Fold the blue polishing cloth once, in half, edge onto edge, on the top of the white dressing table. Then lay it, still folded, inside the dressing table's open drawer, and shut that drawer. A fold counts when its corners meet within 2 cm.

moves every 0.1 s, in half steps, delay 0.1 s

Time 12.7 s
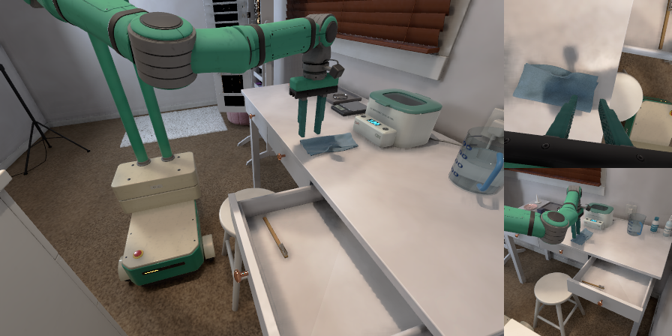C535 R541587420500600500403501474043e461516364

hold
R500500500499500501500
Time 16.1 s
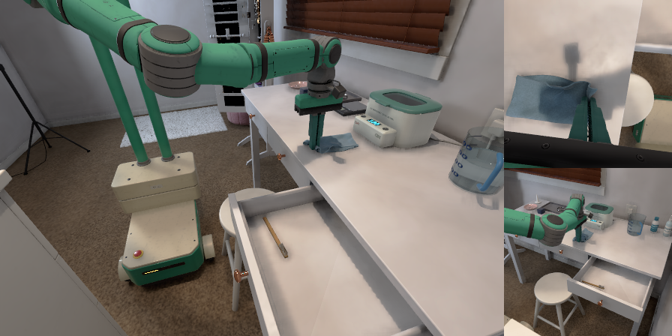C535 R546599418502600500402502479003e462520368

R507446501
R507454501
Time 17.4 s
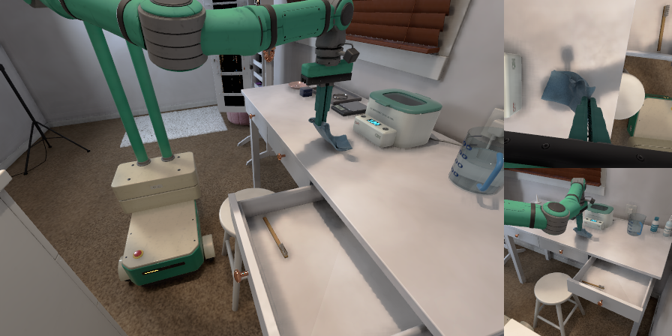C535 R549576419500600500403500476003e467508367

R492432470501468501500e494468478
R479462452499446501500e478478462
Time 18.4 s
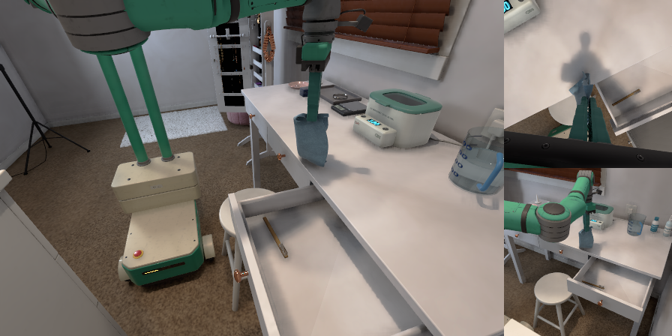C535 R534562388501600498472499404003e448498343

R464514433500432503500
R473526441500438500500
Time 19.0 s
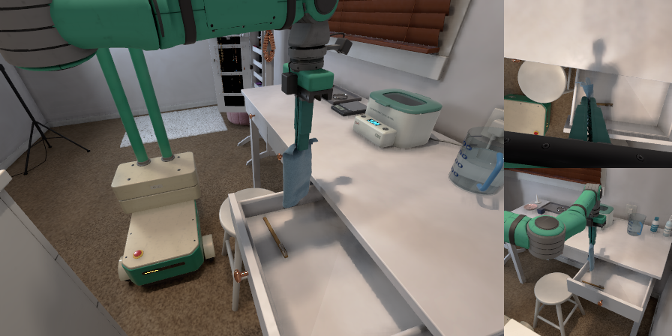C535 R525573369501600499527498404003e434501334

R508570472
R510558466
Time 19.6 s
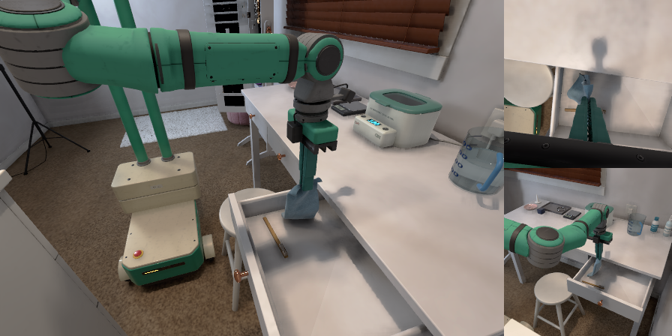C535 R528592357502600497527497404003e433509336

R514534447497500497500
R516542449e504522510
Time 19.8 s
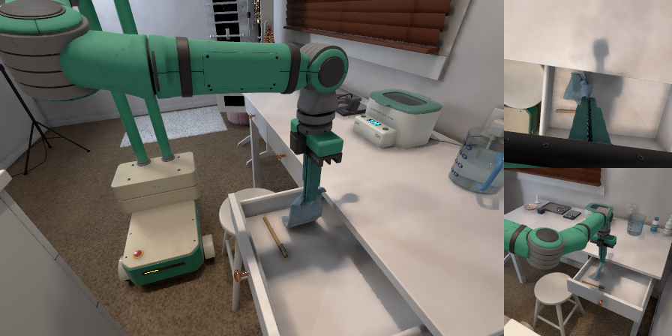C535 R530596352503600497527497404003e433510336

R516550449497500497500
R514554447496500496500
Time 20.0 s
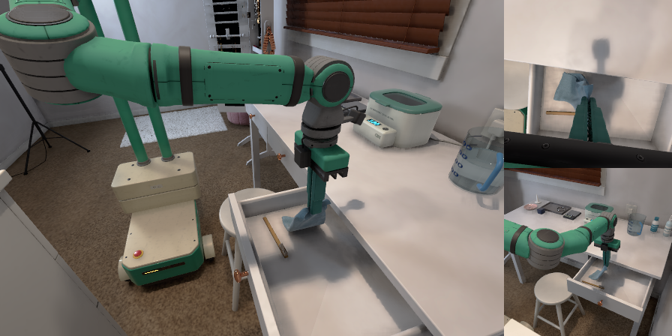C535 R531600346503600497527496404003e434513338

R514554447
R514552450497500497500
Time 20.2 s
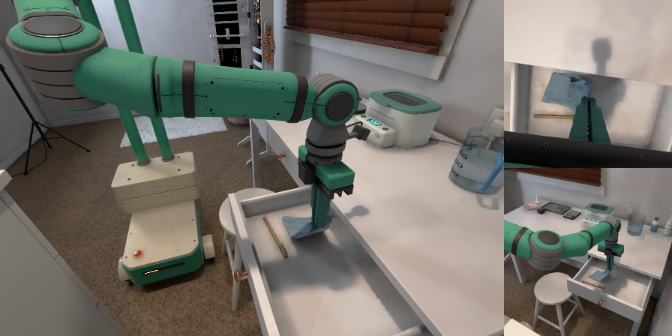C535 R533606340504600495527494404003e435515339

R514546456497500497500
R510540460497500497500
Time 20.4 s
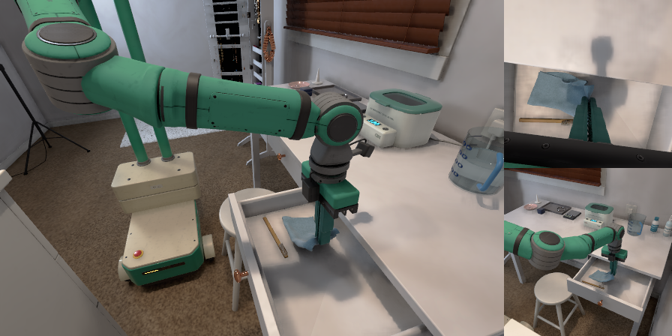C535 R535612334505600495527494404003e437517342

R510536463
R510534463497500497500
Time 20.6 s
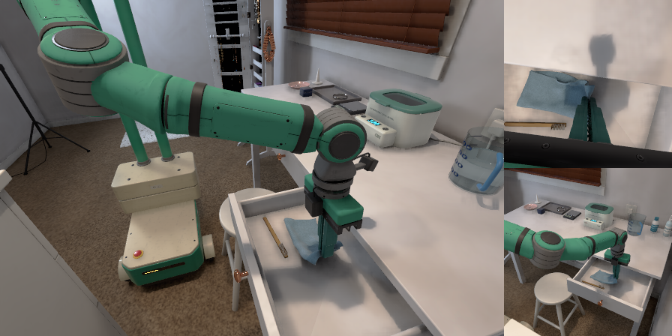C535 R536617330505600494527493404003e439519344

R508528472
R507520479499500499515
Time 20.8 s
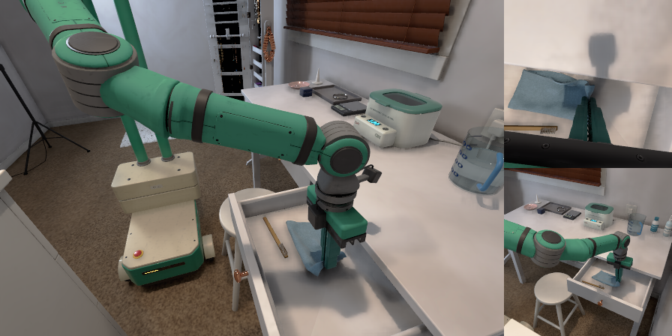C535 R537621326506600494527492404003e442520346

R505508486
R505498489499500499520
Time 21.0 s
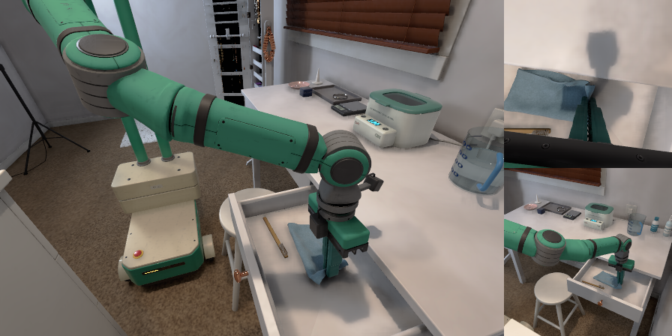C535 R537623323506600494526492404003e443521348

R505494483
R505492477
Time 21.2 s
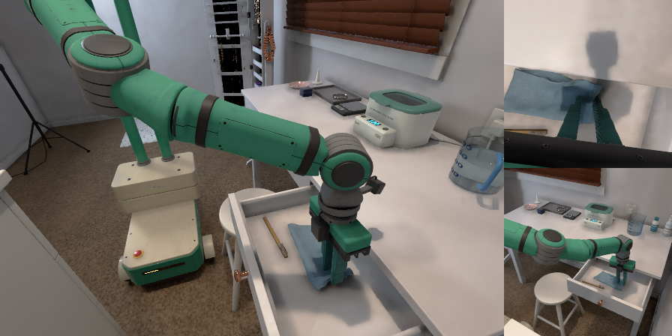C535 R538623322507600493526492404023e444521349

R502478472
R498460470500500500504
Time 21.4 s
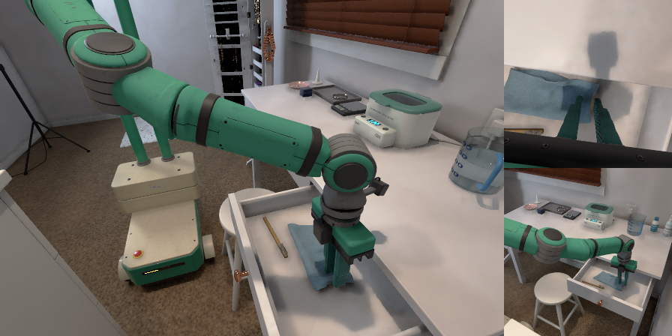C535 R539623320507600493526492404023e445520349

R481438482
R469422498
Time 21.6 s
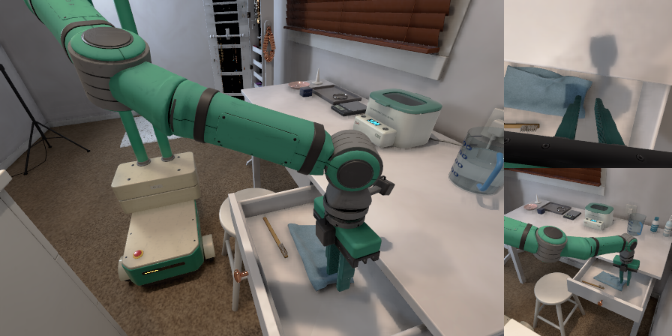C535 R538618316507600493526492404027e445518348

R461424507
R464434512500500500503
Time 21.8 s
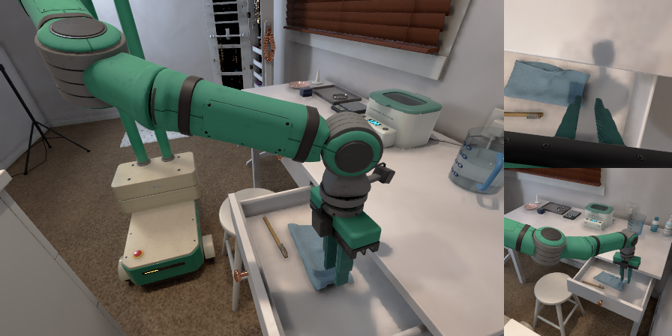C535 R535610316507599493526491404027e438514341

R472454509
R483472506
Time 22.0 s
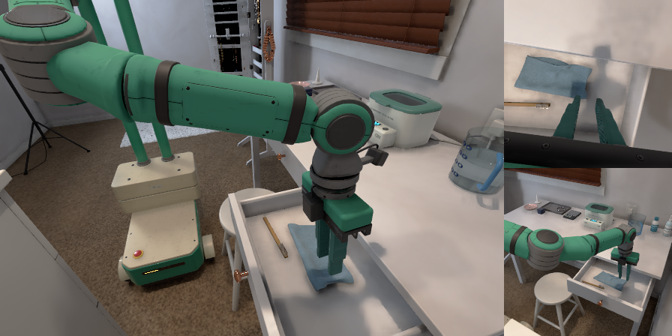C535 R531602317508599492526490404030e432511336

R493488504
hold
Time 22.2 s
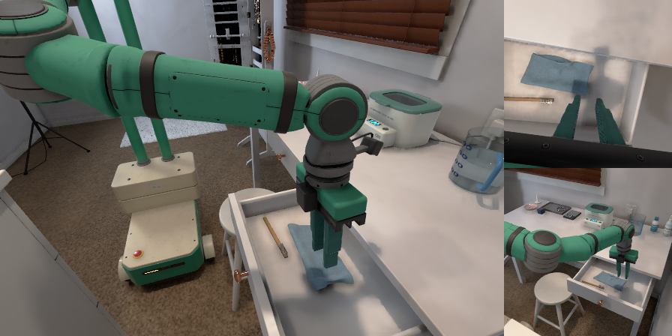C535 R529599318508599492526490404030e429510334

hold
hold
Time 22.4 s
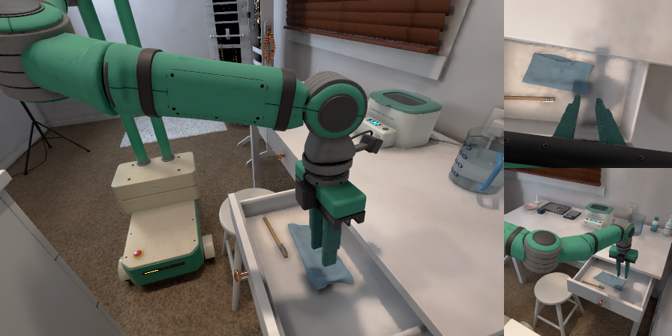C535 R529599318507599493526491404030e429509334

R500506511501500501500
R502514527503500503500
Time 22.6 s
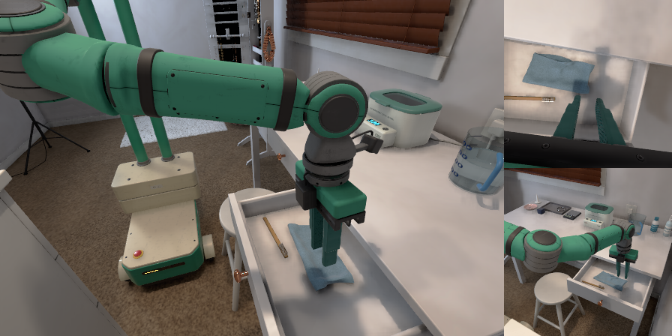C535 R529599318507599493526491404030e429509334

R506528552504500504500
R509540572504500504500e519530521
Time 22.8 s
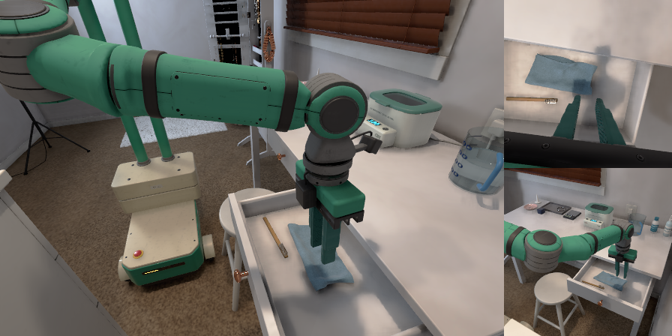C535 R529600321506600494526492404030e430510335

R509550586506498506500e523536528
R508554588507500507500
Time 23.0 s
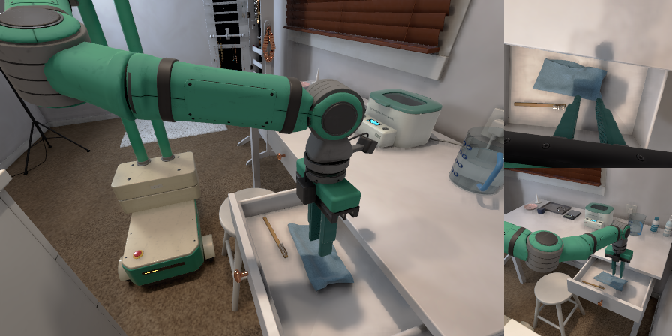C535 R530605329505600496527494404030e432513337

R506560583506500506500
R505564571504500504500
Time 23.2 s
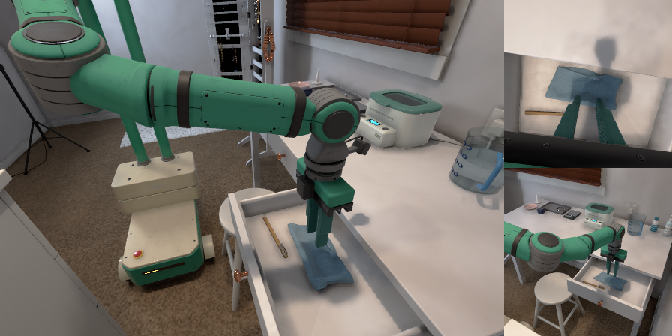C535 R531611338502600498527498404030e435517340

R500560547
R498548523
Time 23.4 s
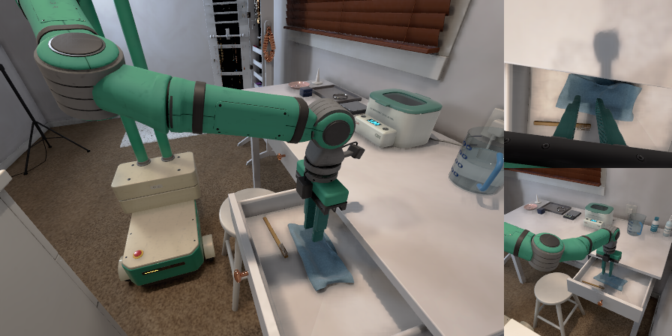C535 R531618346500600500527500404030e438521344

R497534506500500500500
R500522503
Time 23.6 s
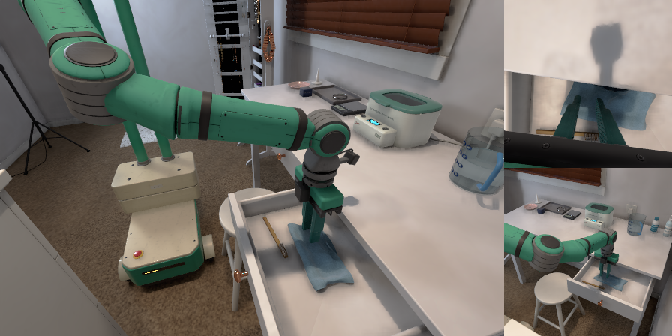C535 R531623349500600500527500404030e439524346

R499510507
R496502513
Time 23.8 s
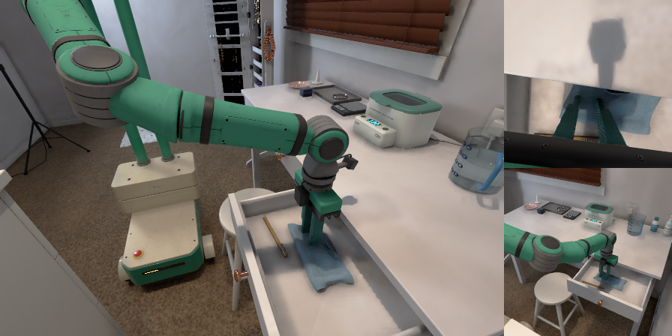C535 R531626350500600500527500404030e439525347

R495504517
R495504520
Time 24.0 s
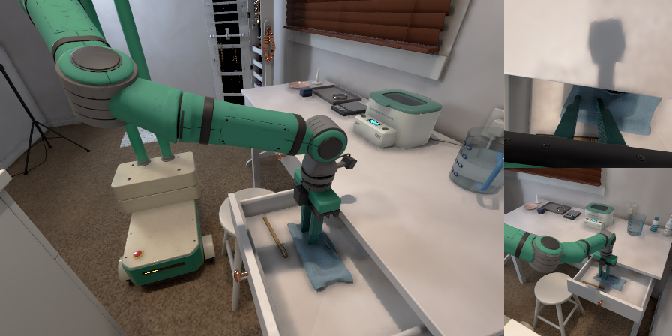C535 R531626351500600500527500404030e439525347

R493504521
R493504521
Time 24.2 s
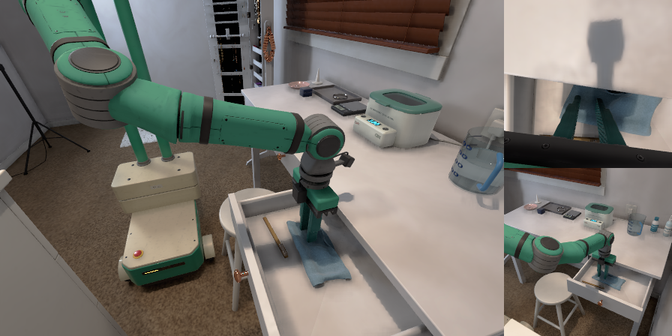C535 R530626353500600500527500404030e438525346

R493504519
R493502516
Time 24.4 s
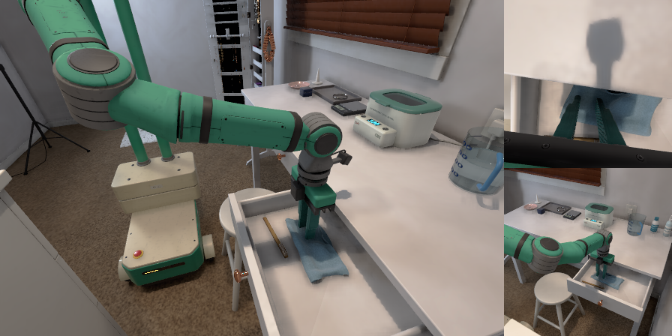C535 R530626355500600500527500404030e438526346

R496494510
R499482501
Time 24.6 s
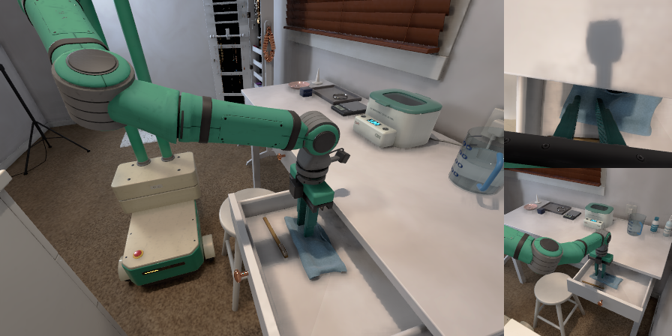C535 R529626357500600500527500404030e437526346

R498458496
R497440489
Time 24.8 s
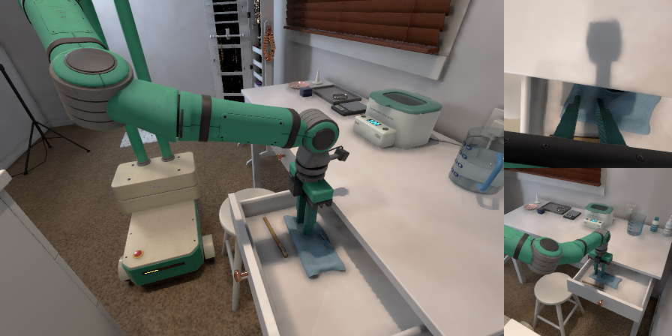C535 R529624357500600500527500404030e437525345

R492436470
R484438447
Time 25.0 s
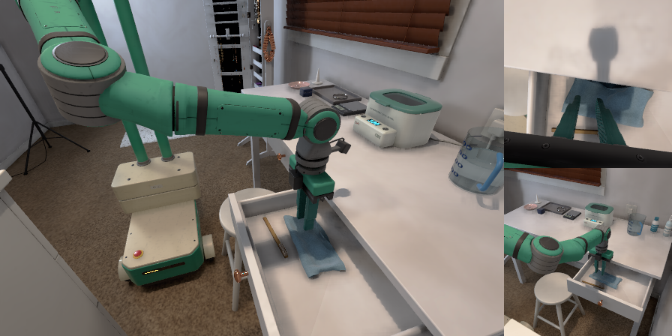C535 R529618356500600500527500404030e436522343

R481442433e472474471
R481448430
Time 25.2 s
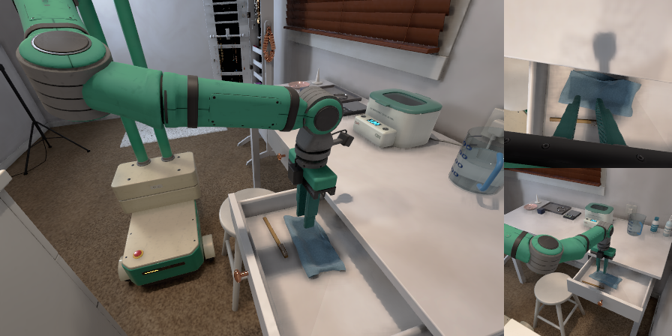C535 R527611350500600500527500404030e433518339

R483456437
R484462444
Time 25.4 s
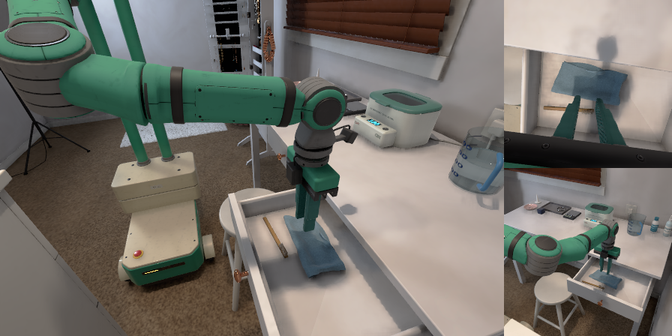C535 R525605343500600500527500404030e430515336

R489474459
R494484475
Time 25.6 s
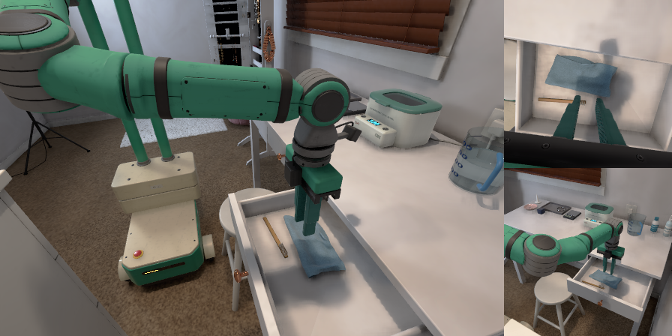C535 R523601336500600500527500404030e428513334

R497492489
hold
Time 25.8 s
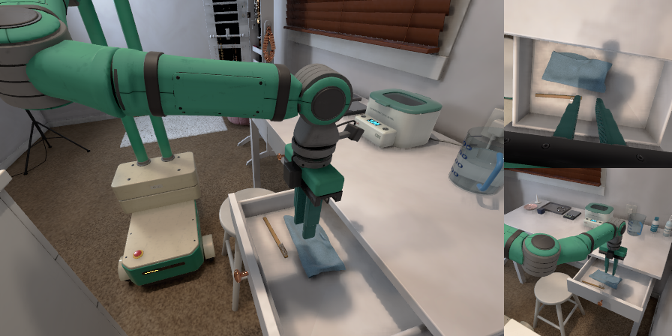C535 R523599333500600500527500404030e427511333

hold
R489500497
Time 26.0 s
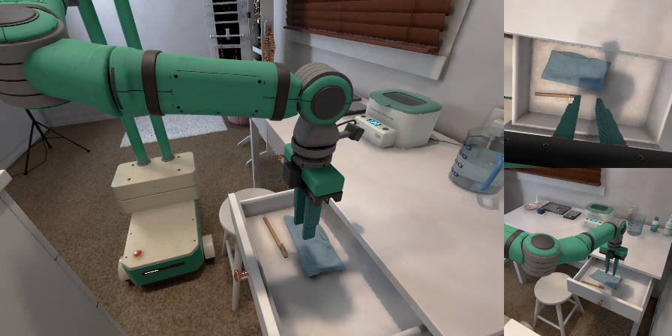C535 R522598333500600500527500404030e427511333

R473500491500500497494
R449498482503500494500
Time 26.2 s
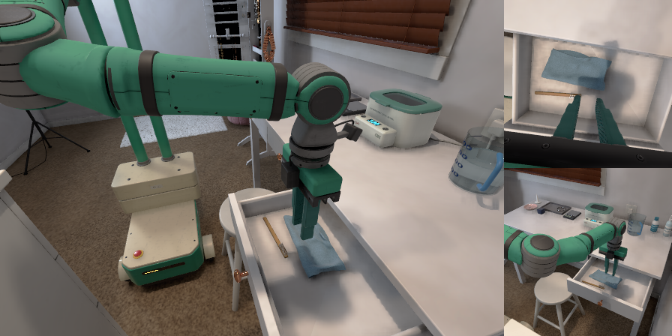C535 R521598333500600500527500404030e426511333

R429496476504500493493
R413494470503500491500
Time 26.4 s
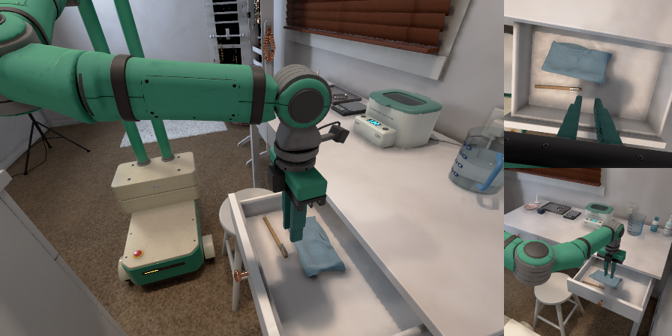C535 R514598330503600501527500404019e419512330

R406494469503500491495
R403494469504500490500e378516481
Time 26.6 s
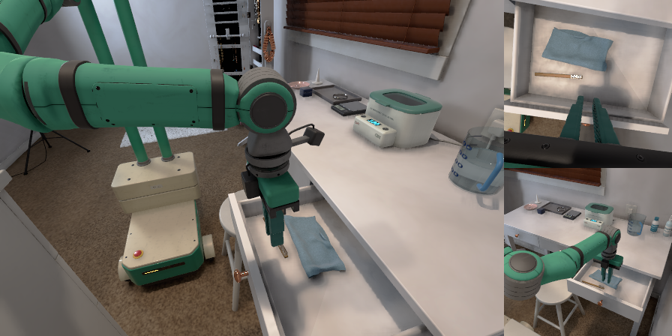C535 R504597327507600501527499404014e407513326

R404498467504500490495e380518490
R406508469504500490500e385518499
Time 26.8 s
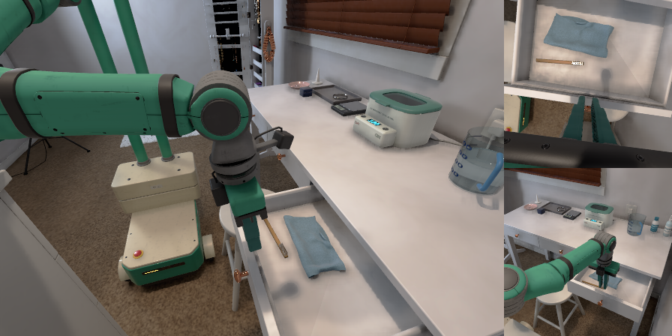C535 R493597323511599502527499404007e393514324

R413522473504500490500e396524508
R437546479504500490500
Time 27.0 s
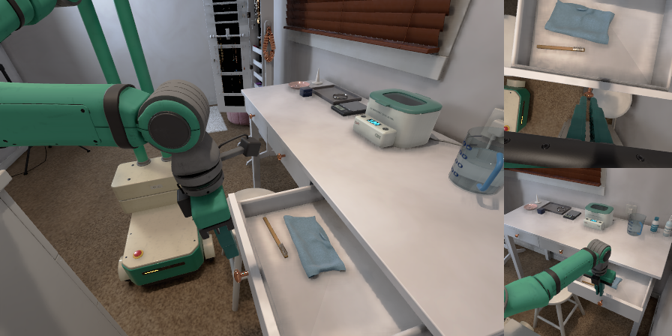C535 R483598320515599504527499404007e380516323

R464570488505500489500
R486580495504500490500
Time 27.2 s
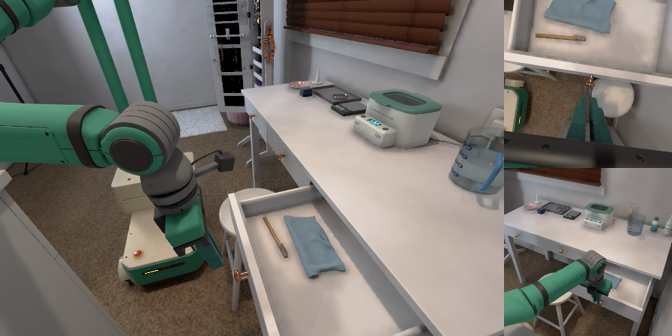C535 R477604318519598505527500404007e370520325

R499580499503500491500
R511564503503500491500
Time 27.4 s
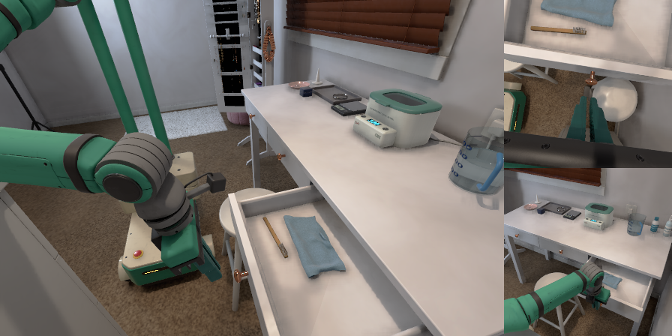C535 R476613317523597507527500404007e366526328

R523544505501500493500
R533522509
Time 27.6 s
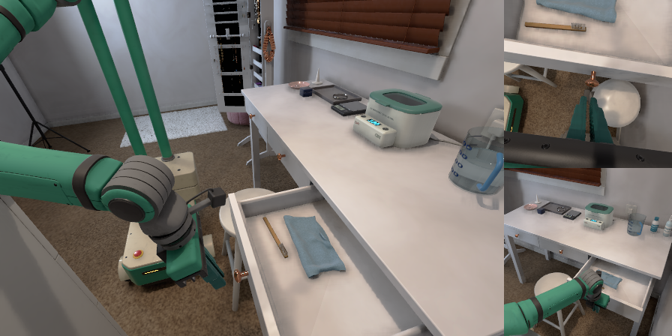C535 R478620318526596508527501404007e366530330

R500500500500500500500
hold
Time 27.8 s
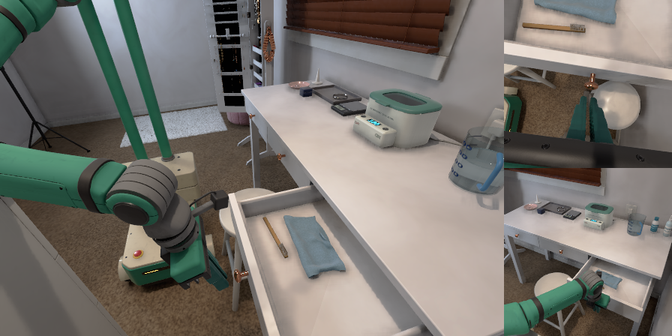C535 R479620318526596508527500404007e367531331

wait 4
Re501488493
Re504470484
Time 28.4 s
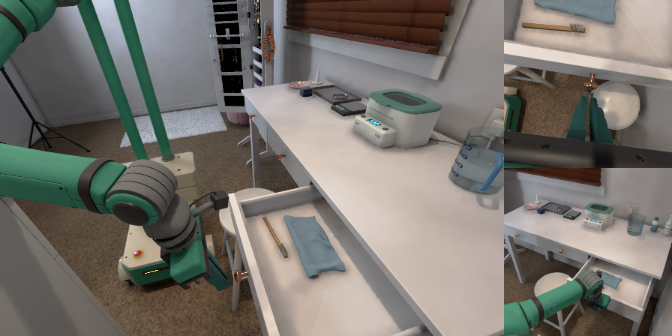C535 R479620318526596508527500404007e367531331

Re507458479
Re507464481
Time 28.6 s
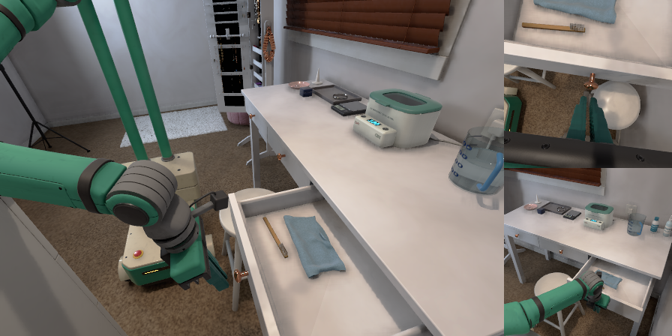C535 R479621318526596508527500404007e368528329

hold
hold
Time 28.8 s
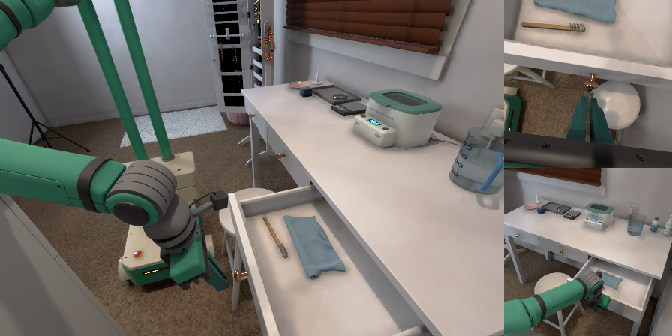C535 R479621317526596508527500404007e368524327

R510502504
R521504507
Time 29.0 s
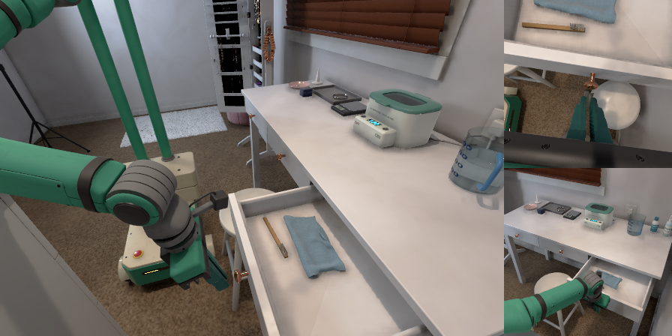C535 R479621318526596508527500404007e368524327

R531506510
R539504512
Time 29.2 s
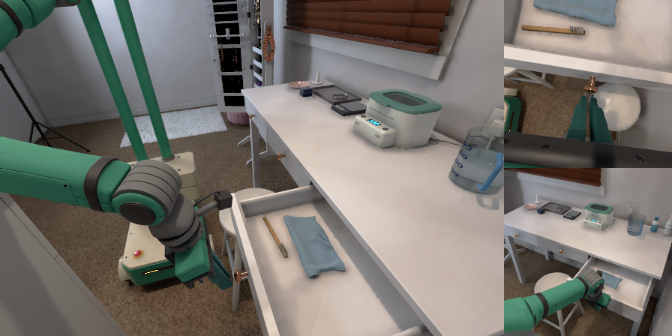C535 R481621318526596508527500404007e371524327

R556502517
R570500522
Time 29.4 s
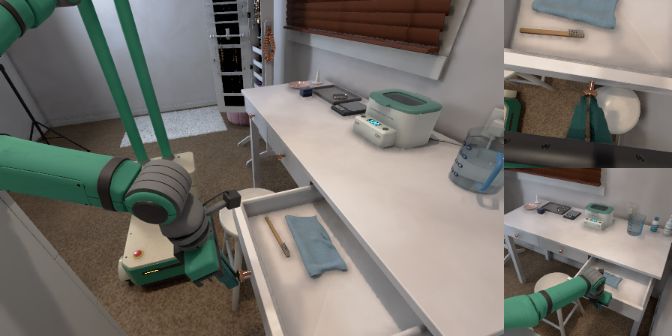C535 R485622319526596508527500404008e374524327

R578500525
R583500526
